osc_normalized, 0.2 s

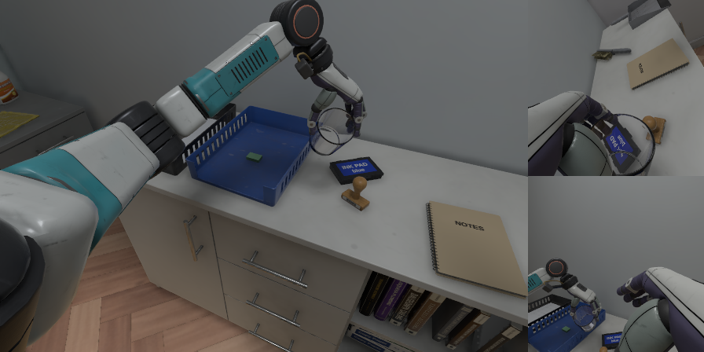R 512 -6 371, -15 75 -64, 82 45 34, 93, tips 15 -10 122, 21 103 119, 4 105 123, -13 105 119, -28 101 98. L 617 304 183, -3 5 -100, -70 71 6, 72, tips 15 -3 123, 22 -95 122, 4 -87 124, -12 -87 120, -28 -88 105. Camera 133 58 490, 56 52 -64, 68 -73 0

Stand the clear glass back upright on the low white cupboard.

[0.003, 0.000, -0.001, 0.000, 0.000, 0.000, -1.00, 0.000, 0.000, 0.000, 0.000, 0.000, 0.000, 0.000, 0.000, 0.000, 0.000, 0.000, 0.000, 0.000, 0.000, 0.000, -0.051, -0.244, 0.007, -0.163, 0.123, 0.024, -0.23, 0.000, 0.000, 0.000, 0.000, 0.000, 0.000, 0.000, 0.000, 0.000, 0.000, 0.000, 0.000, 0.000, 0.000, 0.000]
